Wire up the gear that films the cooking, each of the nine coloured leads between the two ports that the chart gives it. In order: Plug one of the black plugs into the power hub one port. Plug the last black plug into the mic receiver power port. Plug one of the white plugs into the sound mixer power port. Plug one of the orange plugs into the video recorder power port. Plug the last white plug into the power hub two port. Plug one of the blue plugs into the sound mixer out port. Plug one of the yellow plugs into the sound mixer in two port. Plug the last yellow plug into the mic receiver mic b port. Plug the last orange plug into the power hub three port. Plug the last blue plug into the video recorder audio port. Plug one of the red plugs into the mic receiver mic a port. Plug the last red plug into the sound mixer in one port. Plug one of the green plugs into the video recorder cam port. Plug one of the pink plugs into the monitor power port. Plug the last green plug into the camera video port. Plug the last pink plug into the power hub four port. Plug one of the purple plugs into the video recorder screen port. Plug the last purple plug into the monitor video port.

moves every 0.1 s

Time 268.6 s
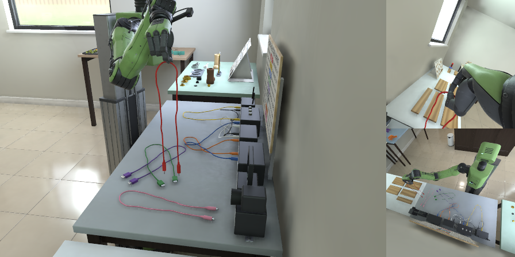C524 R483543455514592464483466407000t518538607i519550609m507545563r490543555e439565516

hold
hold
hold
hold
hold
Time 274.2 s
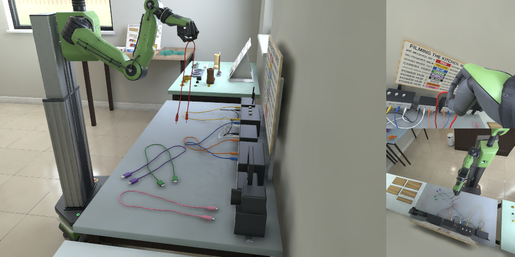C524 R500547593537593500582467454000t519538607i519550609m507545563r490543555e436578595

R514507558501483499500
R511514555501484500500
R507521546501487501500
R504527536501490501500
R501530528501492501500
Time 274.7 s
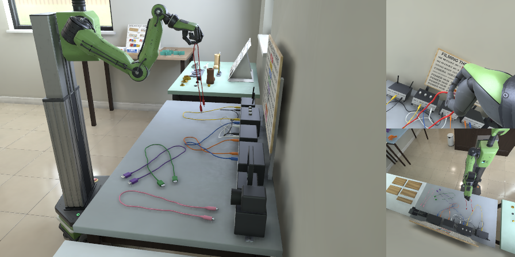C524 R506556618535593511592468476000t519538607i519550609m507545563r490543555e435585614

R499531523502494501500
R496534517502496502500
R492540511502498502500
R487546500502501503500
R482551490502504504500
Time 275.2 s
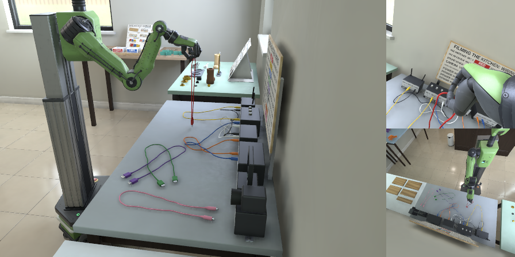C524 R502575626532594515594472480000t519538607i519550609m507545563r490543555e425599618

R478553483501506505500
R476553480500506505500
R474550478498506506500
R473549477498506506500
R472548476497506505500
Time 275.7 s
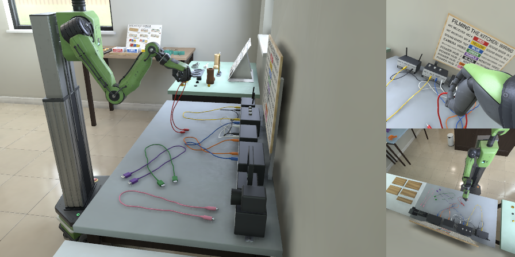C524 R489602615524596511593480470000t518538607i519550609m507545563r490543555e404613609

R472548475497505505500
R472546475496505505500
R473545475496504505500
R473543477495502504500
R474541478495500502500
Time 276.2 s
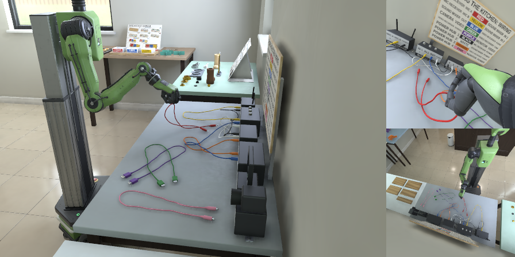C524 R475626602517599503592485464000t518538607i519550609m507545563r490543555e381619597

R475539479495499501500
R475537480495498501500
R477534482496498501500
R479531483497498501500
R481527485497498500500
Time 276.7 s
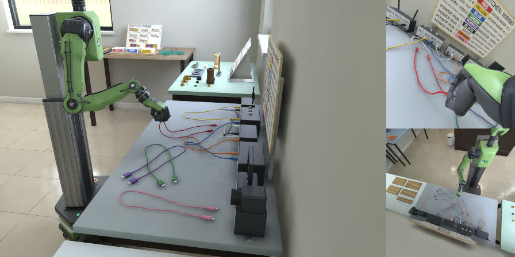C524 R462645592515599496594484468000t518538607i519550609m507545563r490543555e361617587

R483523487498498500500
R486518489498498500500
R489514491499498500500
R491511493
R492510495500499499500
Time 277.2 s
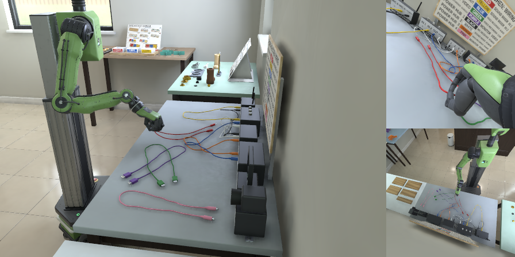C524 R455654587516599494594483472000t518538607i519550609m507545563r490543555e352614581

R494507496
R496505496499499500500
hold
R500501500500500500500
hold
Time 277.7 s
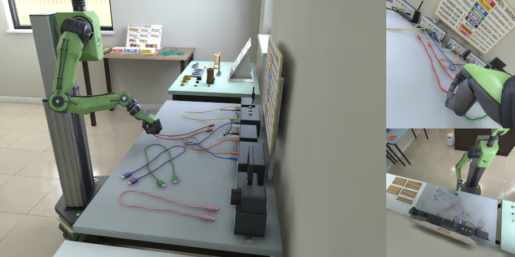C524 R454657585516598494595483473000t519538607i519550609m507545563r490543555e350613580

hold
hold
hold
R499500499
hold
hold
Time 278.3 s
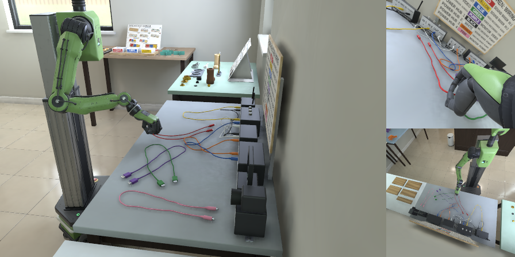C524 R453657585516598494595483473000t519538607i519550609m507545563r490543555e349613579

hold
Rt500510495i502490494r500500501
Rt500498508i499502507m500500502r500499503
Rt501470518i496533518m500499507r500497506
Rt496454515i494547515m500497508r500498506
Rt498460508i498548505m499499508r500499506
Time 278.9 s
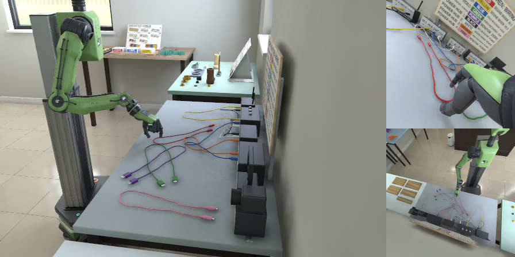C524 R453657585516598494595483473046t517505625i514588627m507543570r490541561e349613579

Rt498477500m499500506r500499506
Rt499490498i501511497r500499504
Rt499494499i500503500
hold
Ri500501500
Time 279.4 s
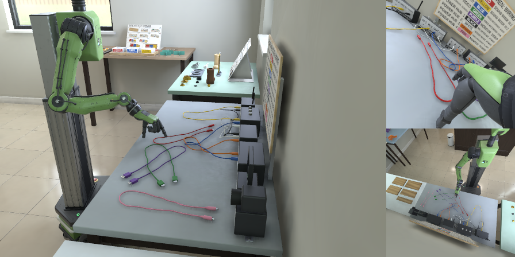C524 R453657585516598494595483473072t515488623i515606623m506544574r490540566e349613579

hold
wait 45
R500492498502504499500t500511501i500487502
R501484495504508499500t500516501i500482499
R501475491506512498500t500515499i500484496
R501471490507515497500t500511494i500487487
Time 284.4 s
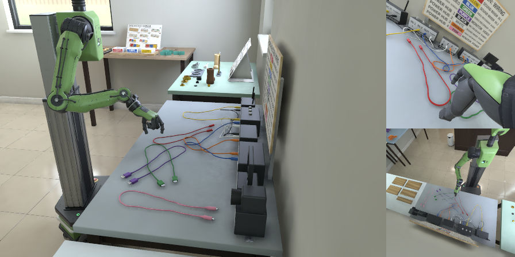C524 R454649583518598498590483460046t515504624i515587622m506544574r490540566e350611575

R501473491506513497500t500511487i501488485
R501480493504510498500t500510484i501489488
R501489496502506499500t501510488i502490495
Rt501512494i501491499
R500499500t501510498i500495500
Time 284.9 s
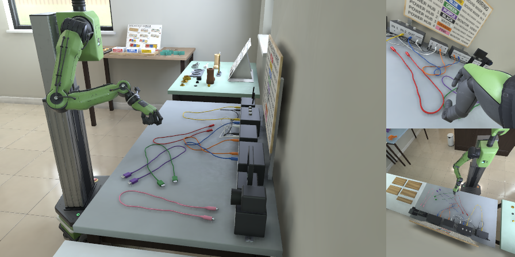C524 R454642580521598501584483448020t516521607i517570608m506544574r490540566e352607570

Rt501510499i500495500
Rt500500499i500497499
Rt500502498i502491496m500500498r500501498 B501500503
Rt500499500i500497500m501500500r500501500 B505500513
Rt501502501i500499501r500500501 B511500527
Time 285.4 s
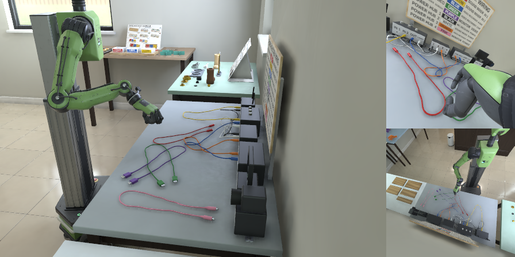C524 R457642583521598502585483450012t517526606i518563607m506543573r490541565e354607570

R502501501t501502501m500500501r500499501 B516501541
R503501502t501507498i501494497m500500499r500500499 B521501552
Rt500502500i500501500m499500500r500500499 B524501561
Rr500500501 B527502568
R500500501i499504502m500500501r500500501 B529502575
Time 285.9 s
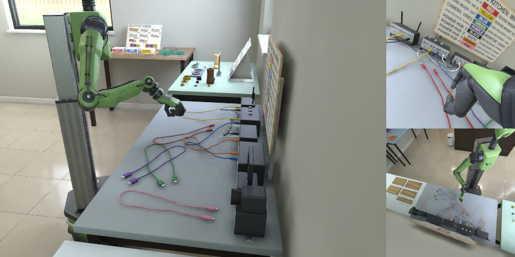C524 R483642611520598506594483470009t518530606i518564608m506543574r490540566e383608575

B531502577
B531502576
R500500501 B530502576
B528502571
B525502564
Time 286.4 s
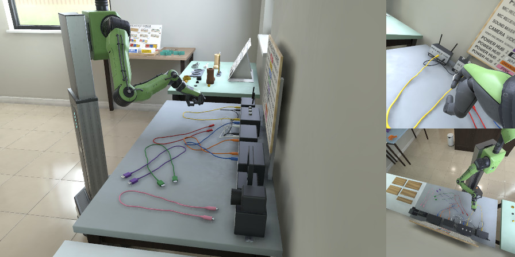C524 R507642652517598511598483496010t517529607i517565608m506543574r490540566e421608591

B521501554
B516501543
R499499499 B511501531
R499499498 B506500518
hold
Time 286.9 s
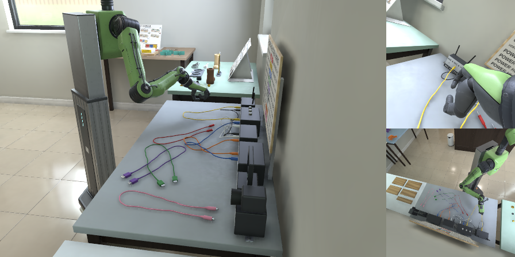C524 R514642671516598513598483507010t517529607i517565608m506543574r490540566e437608603

hold
hold
R500500500
hold
R500500500
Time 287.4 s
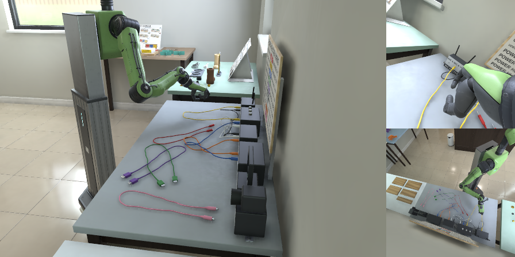C524 R513642671516598513598483507010t517529607i517565608m506543574r490540566e437607603

hold
hold
R501501494501504501500
R502503487502508502500
R504506478504514503500
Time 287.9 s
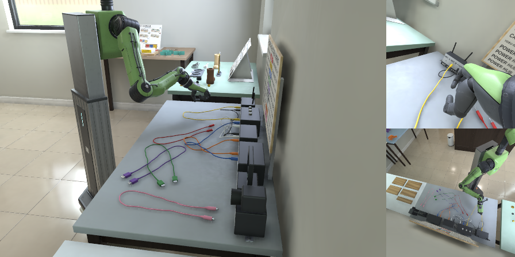C524 R514643668515598514599485500010t517529607i517565608m506543574r490540566e438606601

R505508471506519504500
R506510463507524504500
R506511458508527503500
R507512455509529502500
R507511455509530500500
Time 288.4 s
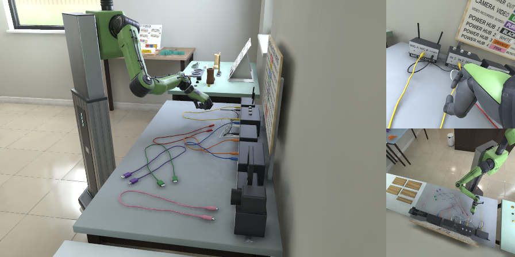C524 R517649647518596521589494454010t517529607i517565608m506543574r490540566e442595590

R507511456509531499500
R507511458509530497500
R506512462508526497500
R505512469507521497500
R503513479506515498500
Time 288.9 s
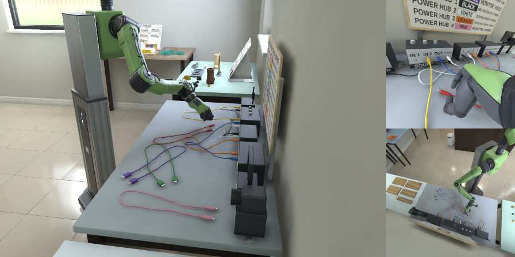C524 R520655628532592524559500419010t517529607i517565608m506543574r490540566e443589585

R502512487504510499500
R501507494502505500500
hold
R500500500
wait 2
R503503502500501500500
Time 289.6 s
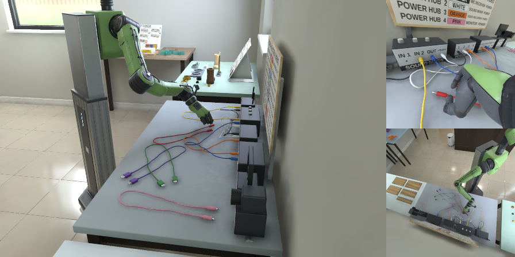C524 R521658626534591524554502416010t517529607i517565608m506543574r490540566e442590585

R507506504501501501500
R509510506501502501500
R509512506501502502500
R507513504501501502500
R505512502
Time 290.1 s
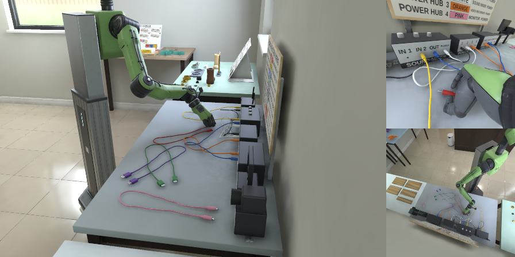C524 R525663628533591525551505414010t517529607i517565608m506543574r490540566e442597592

R502508501501500501500
R501504500
R500502500
hold
hold
Rt500505500i500495500
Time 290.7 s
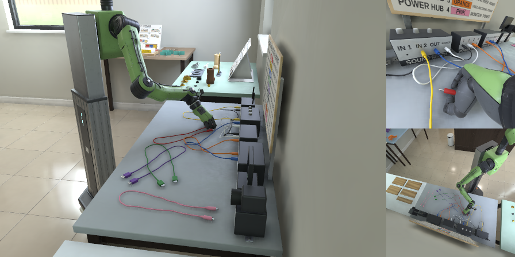C524 R525665629532591525551506414010t517529607i518565607m506543574r490540566e442599593

hold
hold
Rt500502500i500496501
Ri500496501
Rt500501500i500496501
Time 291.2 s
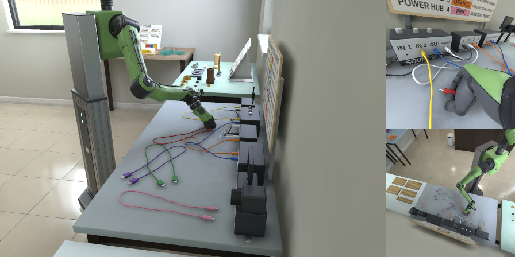C524 R525665629532591525551506414002t517534607i518559608m506543574r490540566e442599593

Rt500501498i500497498
Rt501509494i502491494m500500498r500500497
Rt502516490i503485490m500500497
Rt502517490i503484490m500500497r500500497
Rt501512494i502488494m500500497r500500497
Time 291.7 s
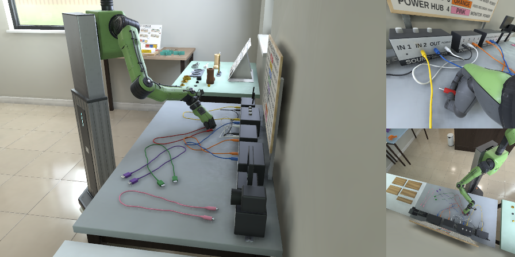C524 R525666629532591525551506414000t518535605i519556607m506543571r490540563e442599593

Rt501508497i501493497m500500497r500500497
Rm500500497r500500497
Rm500500497r500500497
Rm500500497
R500497500m500500497r500501497
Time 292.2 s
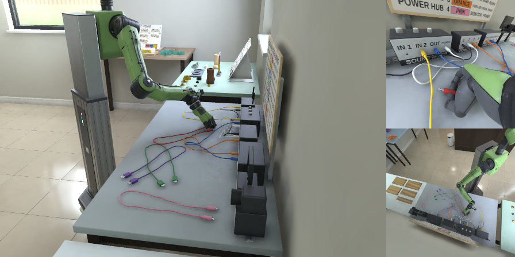C524 R525666629532591526551506414000t518535606i520556607m506543567r490540559e442599593

R500492500499500499500
R500485500498499499500i500492496m500501497
R500479500497499498500r500501499
R501473500496502498500
R502469500495506498500
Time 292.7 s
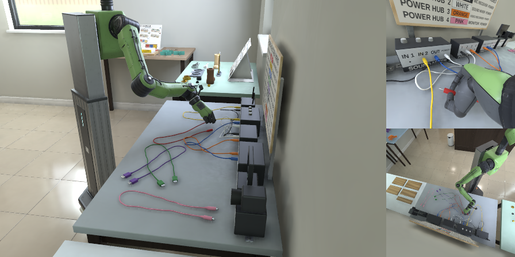C524 R525657628534591522551501414000t518535606i519556607m507544563r490542556e444595590

R504473500496511498500t501509495i502492495m500501500r500501499
R505481499498515500500t501511494i502490494
R504490498499516501500t501513492i503488492
R504495498500513501500t501511494i502490494m500500499
R502498499500509501500t500508496i501492496
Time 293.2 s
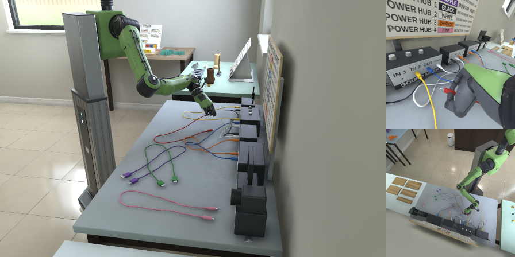C524 R528648627538592510530498405000t518536606i519556607m507545563r490543555e449598596

Ri502492496
hold
hold
hold
hold
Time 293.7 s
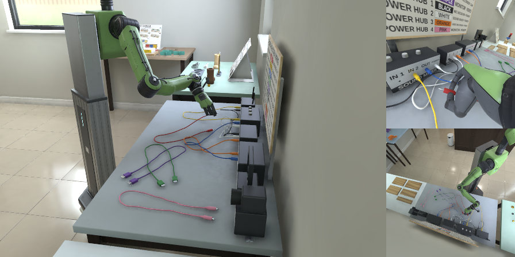C524 R528648627538592508526498404000t518535606i520556608m507545562r490543555e449598597

B500500503
B502500512
B504500527
R501500502 B506500542
B507500556
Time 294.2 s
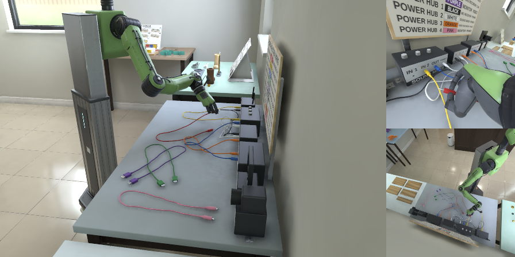C524 R531648638538592511533498406000t518535606i520556608m507545562r490543555e455598603

R501500502500500500500 B509501566
B510501572
B511501575
B510501575
B510501572
